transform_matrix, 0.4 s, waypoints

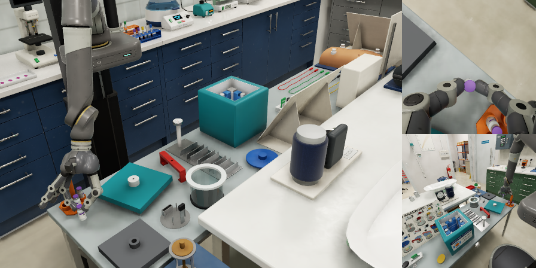R 555 -337 93, 29 -34 -89, -71 -70 3, 12, tips 0 -18 175, 30 108 170, 0 17 177, -30 107 169. Camera 1503 -564 868, -68 52 -52, 62 78 -4
matrix: 0.637 -0.714 0.290 0.555 -0.629 -0.699 -0.340 -0.337 0.446 0.034 -0.895 0.093; gripper: 0.012; thumb: 0.000 -0.018 0.175; index: 0.030 0.108 0.170; middle: 0.000 0.017 0.177; ring: -0.030 0.107 0.169

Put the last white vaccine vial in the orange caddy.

matrix: 0.476 -0.855 0.208 0.514 -0.757 -0.518 -0.398 -0.343 0.448 0.032 -0.894 0.160; gripper: 0.000; thumb: 0.000 -0.006 0.170; index: 0.030 0.100 0.174; middle: 0.000 -0.002 0.169; ring: -0.030 0.096 0.176
